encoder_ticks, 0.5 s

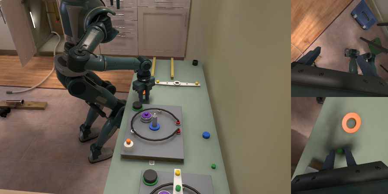R joints 97 135 -117 128 -108 76 76, 136 -498 16, 0 -1 -100, 98 19 0, 30. L joints -17 113 25 106 113 -89 25, 387 402 250, 0 0 -100, 0 -100 0, 110. Torso joints 281. Base. Camera -341 -1345 741, 40 70 -59, 87 -50 0
3153,3582,717,3507,817,2912,2908,30,1850,3337,2329,3258,3333,1034,2330,110,281,0,0,2048

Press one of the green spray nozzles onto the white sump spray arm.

3153,3582,716,3506,817,2911,2908,0,1850,3338,2329,3258,3333,1034,2330,110,281,0,0,2048
